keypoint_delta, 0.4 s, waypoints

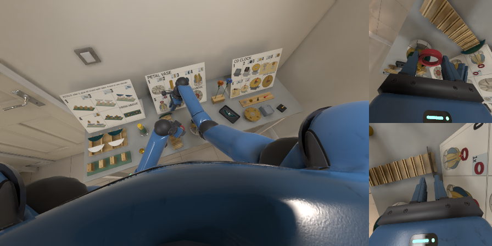R -91 748 479, -35 93 -13, -35 1 94, 22. L -30 684 282, 27 90 33, -77 0 63, 57. Base. Camera 857, 0 90 43, 100 0 0

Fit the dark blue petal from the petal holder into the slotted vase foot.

R483519500492494493488494491 L501499501508501492493500505 B500500500
